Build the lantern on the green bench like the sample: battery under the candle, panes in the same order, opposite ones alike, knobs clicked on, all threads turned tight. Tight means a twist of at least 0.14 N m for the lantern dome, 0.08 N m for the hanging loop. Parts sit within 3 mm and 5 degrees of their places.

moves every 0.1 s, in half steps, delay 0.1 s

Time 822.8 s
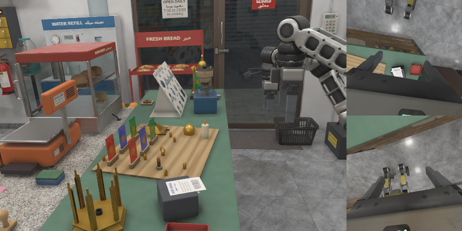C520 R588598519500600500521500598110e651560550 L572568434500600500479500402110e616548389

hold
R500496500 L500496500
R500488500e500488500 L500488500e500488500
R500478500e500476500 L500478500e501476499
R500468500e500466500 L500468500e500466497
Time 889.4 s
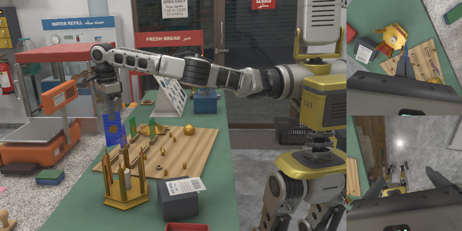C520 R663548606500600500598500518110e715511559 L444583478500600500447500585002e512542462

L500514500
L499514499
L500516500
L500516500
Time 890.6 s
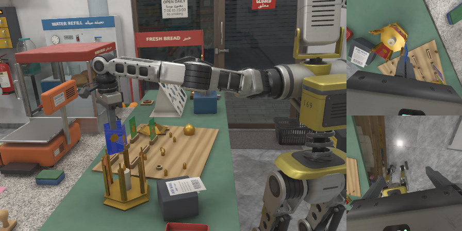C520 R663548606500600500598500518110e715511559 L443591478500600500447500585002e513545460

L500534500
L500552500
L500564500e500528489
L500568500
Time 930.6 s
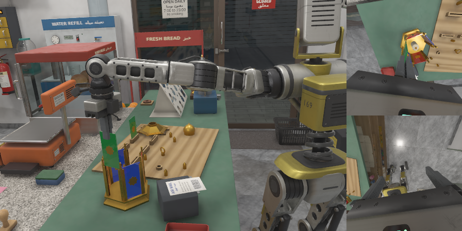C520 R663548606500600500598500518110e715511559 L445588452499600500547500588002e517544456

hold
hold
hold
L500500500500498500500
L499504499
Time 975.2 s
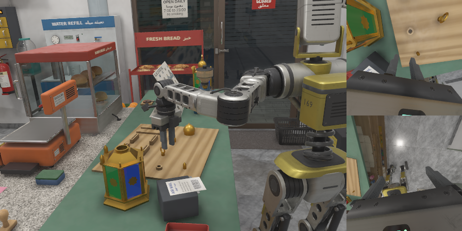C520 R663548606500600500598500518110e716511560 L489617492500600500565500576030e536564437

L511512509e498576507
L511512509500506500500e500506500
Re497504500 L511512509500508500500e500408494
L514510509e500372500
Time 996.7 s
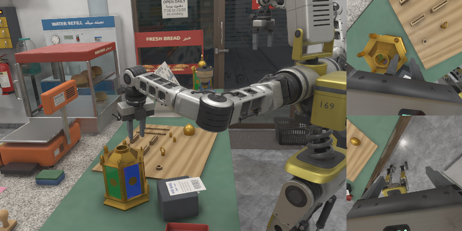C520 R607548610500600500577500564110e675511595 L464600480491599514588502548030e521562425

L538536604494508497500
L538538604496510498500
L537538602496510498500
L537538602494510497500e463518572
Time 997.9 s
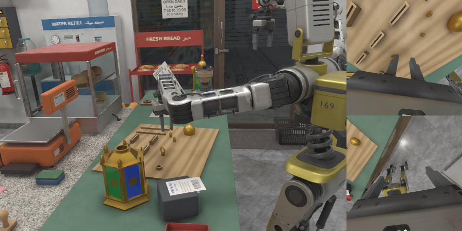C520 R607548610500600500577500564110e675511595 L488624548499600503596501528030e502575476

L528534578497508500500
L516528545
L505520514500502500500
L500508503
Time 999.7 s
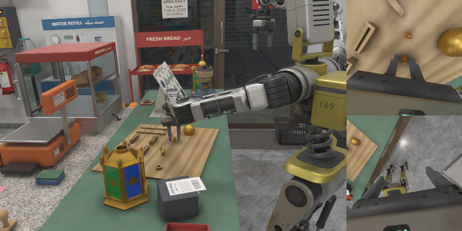C520 R607548610500600500577500564110e675511595 L494645565500600500597500523030e507584494

L500500500500500500470
hold
hold
hold
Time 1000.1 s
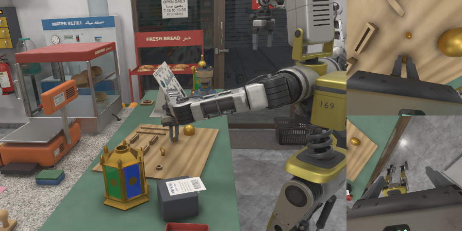C520 R607548610500600500577500564110e675511595 L494645565500600500597500523013e507584494

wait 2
L499480496500498500500
L496460484500492500500
L486452453500480500500
L474452418500466500500
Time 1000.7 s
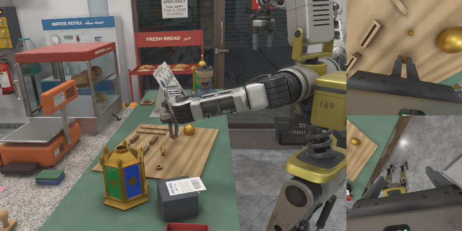C520 R607548610500600500577500564110e675511596 L494639562499600500596500527013e506582492

L469454401501460499500
L468454397500458497500
L468456397499456499500
L468454397499456499500
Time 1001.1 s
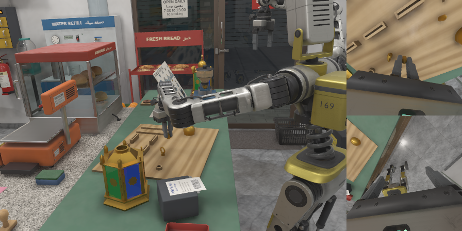C520 R607548610500600500577500564110e675511596 L487629541500600501584500555013e503578473

L468454397499458499500
L468456397499458499500
L469456398500458500500
L469454398500456500500
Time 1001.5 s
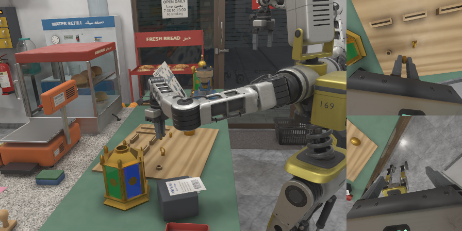C520 R607548610500600500577500564110e675511596 L480619518500600501562500579013e505572453

L468454397499456499500
L466454398499458499500
L466456398499458501500
L469456398499458501500
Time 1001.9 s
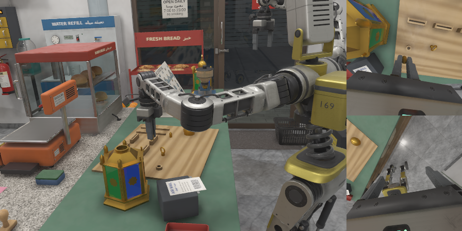C520 R607548610500600500577500564110e675511596 L473609496500600501533499594013e512566438

L470464400499458499500
L471476410499462499500
L481496444500476500500
L494512478
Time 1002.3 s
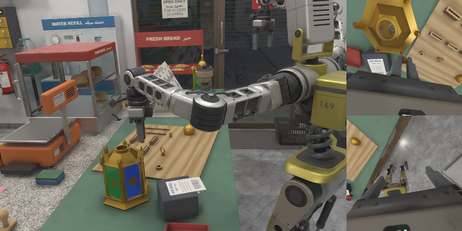C520 R607548610500600500577500564110e675511596 L467602475500600500504500600013e518563428

L499512499
hold
hold
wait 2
L500502500
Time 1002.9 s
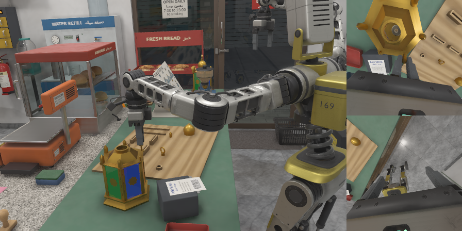C520 R607548610500600500577500564110e675511595 L466604474500600500503500600013e519562427

L500506500497500500500
L500510500
L499510501
L499510501
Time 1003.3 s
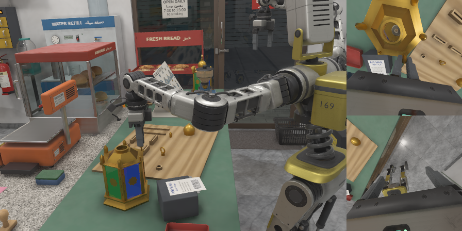C520 R607548610500600500577500564110e675511595 L466606475500600499503501600013e519562427

L500510500
L500510500
L500510500
L500512500
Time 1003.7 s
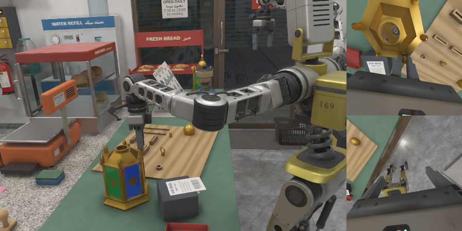C520 R607548610500600500577500564110e675511595 L466608475500600499503501600013e519562427

L500512500
L500514500
L500518500
L500522500
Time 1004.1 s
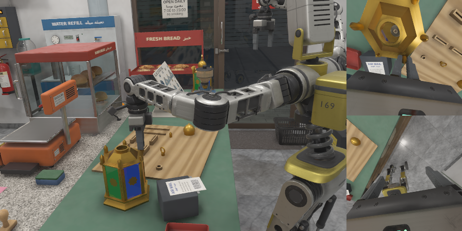C520 R607548610499600500577500564110e675511596 L466609475500600499503501600013e519562427

L500522500
L500520500
hold
hold
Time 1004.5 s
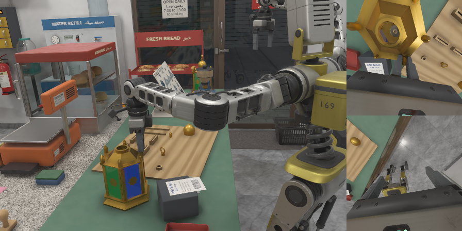C520 R607548610500600500577500564110e675511596 L466611475500600499503501600013e520562427

hold
L500506500
L500502500
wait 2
L500502500500500500510
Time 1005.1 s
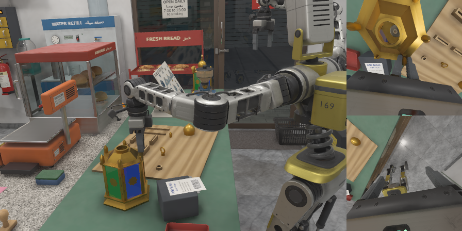C520 R607548610500600500577500564110e675511595 L466611475500600499503501600013e520562427

L500502500500500500509
hold
hold
L500498500
L500486500
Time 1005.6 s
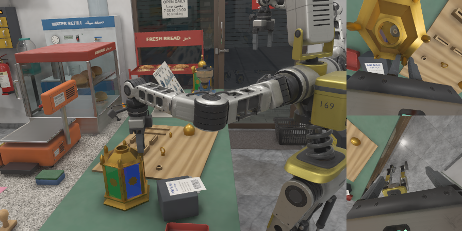C520 R607548610500600500577500564110e675511595 L466611475500600499503501600022e520562427

L500468503
L502454509500502500500
L505452520500506500508
L510472553500518500500
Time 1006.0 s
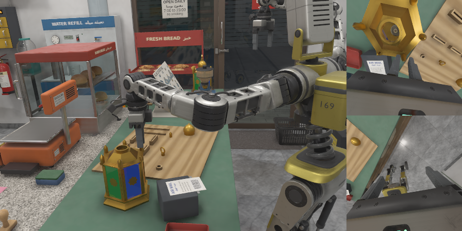C520 R607548610500600500577500564110e675511595 L467605475500600499503501600022e519562427

L519496586500528500500
L522516601500532500500
L524528603500534500500e465516557
L524534603500534500500e466514561
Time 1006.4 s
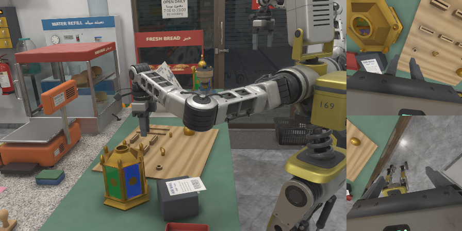C520 R607548610500600500577500564110e675511595 L470602491500600500521500598030e513565436

L524534606500534500500e469514567
L522532604500532500500
L524532603501532499500
L524534603501534499500
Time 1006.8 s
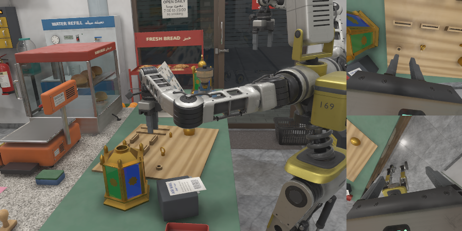C520 R607548610500600500577500564110e675511595 L475610514500600499545501589030e506569451

L522534604501534501500
L524532606501534501500
L524532603500534500500
L524532603500532500500
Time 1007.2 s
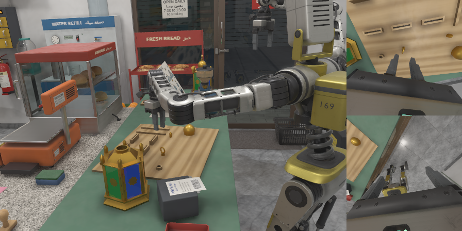C520 R607548610500600500577500564110e675511595 L480617537500600499567500575030e502573469

L524532603503532500500
L524534603503534500500
L522532604501534501500
L522532601501532501500
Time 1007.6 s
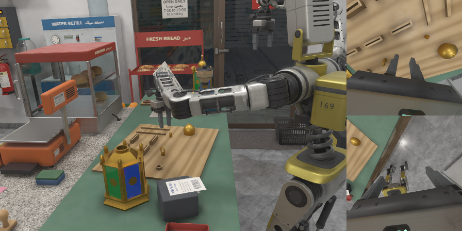C520 R607548610500600500577500564110e675511595 L485624560501600500583500556030e504576490

L521532592500528500500
L512528560501518501500
L503522527501508501500
L500514506
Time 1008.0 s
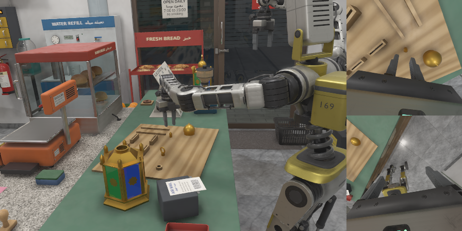C520 R607548610500600500577500564110e675511595 L490631578500600499593500538030e511577510

hold
hold
hold
hold
L499514501
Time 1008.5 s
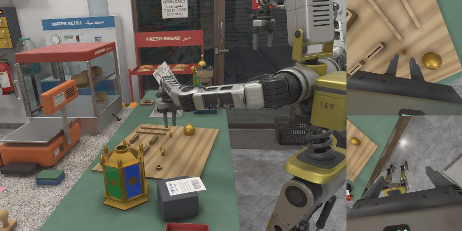C520 R607548610500600500577500564110e675511595 L490633579500600500593500537030e512578510

L499528501
L500540500
L500542500
L500540500
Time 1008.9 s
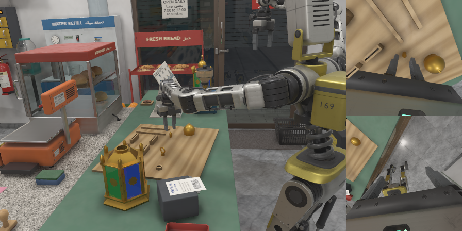C520 R607548610500600500577500564110e675511595 L489637579500600500593500537030e513580511

L500532500
L500518500
hold
hold
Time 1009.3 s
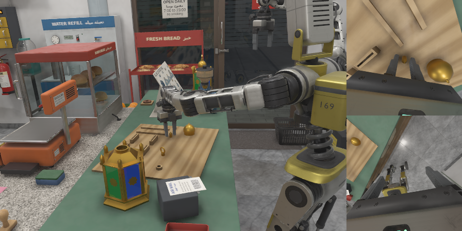C520 R607548610500600500577500564110e675511595 L490645579500600500593500537030e514583512

hold
L500500500500502500470
hold
hold
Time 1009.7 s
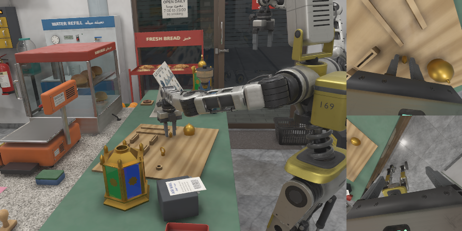C520 R607548610500600500577500564110e675511595 L489645579500600500593500536014e514583512

hold
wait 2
L499480496500498500500
L498462486500496500500
L491454454500492500500
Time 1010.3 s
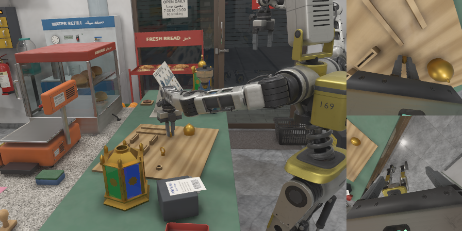C520 R607548610500600500577500564110e675511595 L490644579500600500593500536013e513582511

L484454420500488500500
L480456399501484499500
L482458394500482497500
L482458394499482499500
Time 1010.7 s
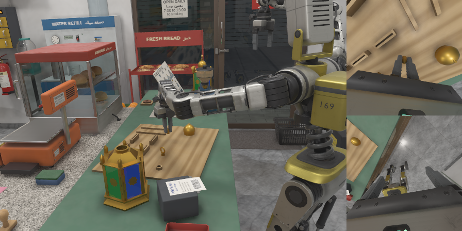C520 R607548610500600500577500564110e675511595 L486633564499600501590500544013e506579494

L480456396499484499500
L479456394499484499500
L481458393499482499500
L481458393499482499500
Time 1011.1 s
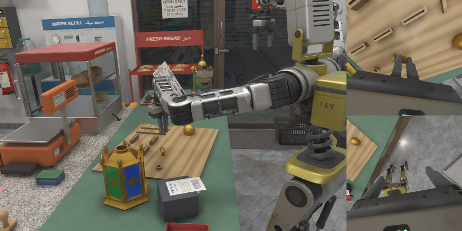C520 R607548610500600500577500564110e675511595 L482624541500600501583500555013e503576472

L480458396499482499500
L480458396499482499500
L480456396500484500500
L480456396500484500500
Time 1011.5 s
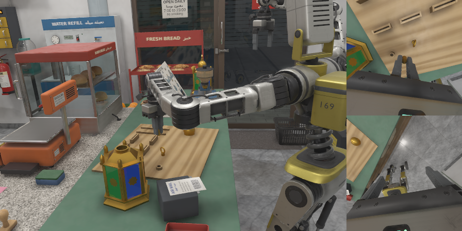C520 R607548610500600500577500564110e675511595 L479616521500600500576500565013e506571452

L480458396499482499500
L480458396499482499500
L480458396499484501500
L480462396500484500500
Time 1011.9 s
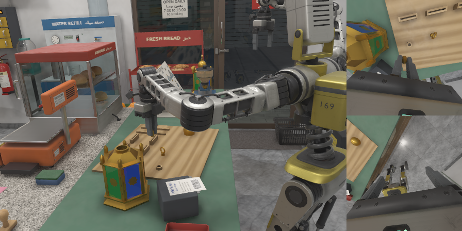C520 R607548610500600500577500564110e675511595 L474605495500600500565500576013e513565436

L479472394500482500500
L479488394500482500500
L482504394499482499500
L483514410497486500500
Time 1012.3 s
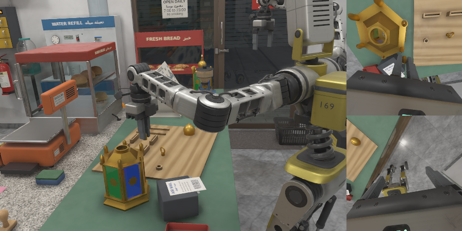C520 R607548610500600500577500564110e675511595 L470599472500600501555499583013e522562424

L487518433499490501500e522498477
L493522463
L498520489500498500500
L500512500
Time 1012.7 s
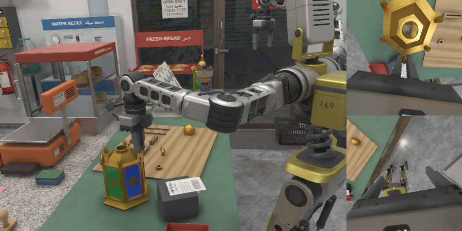C520 R607548610500600500577500564110e675510596 L467603457500600500548500588013e527560419

hold
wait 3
L500502500
L500506500
L500508500
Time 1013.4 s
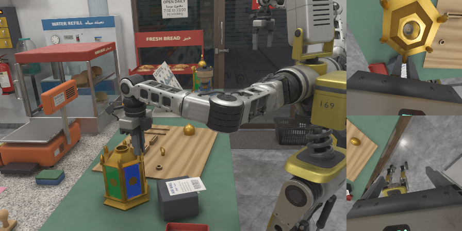C520 R607548610500600500577500564110e675510596 L467605457500600500548500588013e527560419

L500510500
L500510500
L500510500
L500510500
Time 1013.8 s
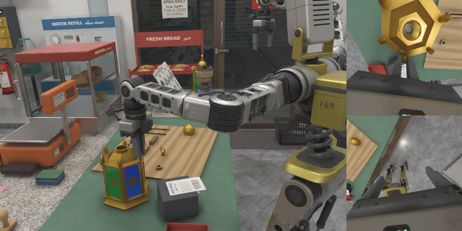C520 R607548610500600500577500564110e675510596 L467607457500600500548500588013e528560419

L500510500
L500510500
L500510500
L500512500
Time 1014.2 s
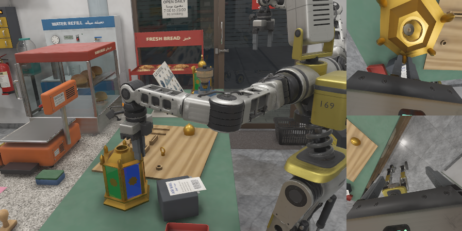C520 R607548610500600500577500564110e675510596 L467608457500600500548500588013e528560419

L500518500
L500522500
L500520500
L500516500
